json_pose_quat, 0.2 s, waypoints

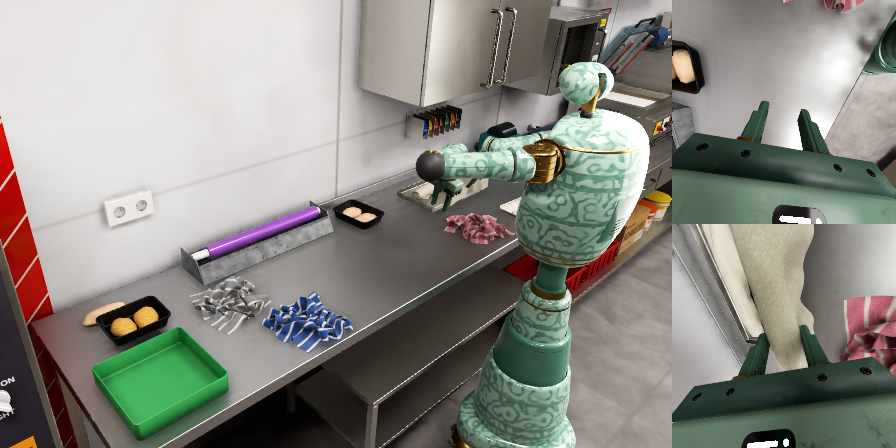R 521 -156 138, 50 1 -87, -87 0 -50, 43. L 371 215 199, 17 -1 -99, -99 -1 -17, 41. Base. Camera -708 1726 1105, 64 -60 -48, -67 -74 3
{"right": {"position": [0.521, -0.156, 0.138], "rotation": [0.185, -0.684, 0.682, -0.181], "gripper": 0.043}, "left": {"position": [0.371, 0.215, 0.199], "rotation": [0.058, -0.706, 0.703, -0.062], "gripper": 0.041}, "base": [0.000, 0.000, 0.000]}

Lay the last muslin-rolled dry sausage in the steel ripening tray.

{"right": {"position": [0.545, -0.171, 0.133], "rotation": [0.182, -0.685, 0.682, -0.181], "gripper": 0.040}, "left": {"position": [0.371, 0.216, 0.198], "rotation": [0.057, -0.706, 0.703, -0.059]}}
